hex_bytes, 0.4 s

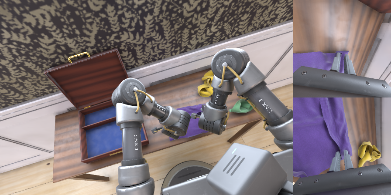R 195 854 371, -7 81 58, -9 -59 80, 13. L -2 856 346, -6 81 59, -9 -59 80, 13. Base. Camera 883, -13 86 49, 99 15 0

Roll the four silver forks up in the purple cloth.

7FE7BA7868877FC7FBE2A8057C97878847F07F7E17800800800
